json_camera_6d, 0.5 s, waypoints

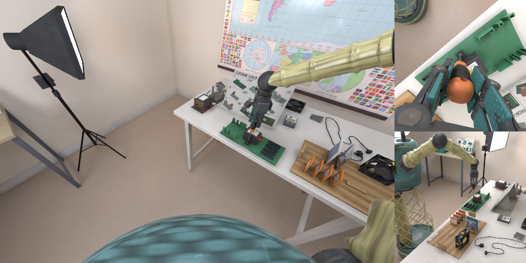R 310 -52 793, 3 70 72, 9 -72 69, 31. Camera 730, 0 -70 -72
{"arm": {"position": [0.310, -0.052, 0.793], "rotation": [-0.996, -0.044, 0.084, 0.090, -0.716, 0.692], "gripper": 0.031}}

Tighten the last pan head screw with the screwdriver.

{"arm": {"position": [0.313, -0.048, 0.794], "rotation": [-0.412, -0.627, 0.661, 0.911, -0.298, 0.285], "gripper": 0.022}}
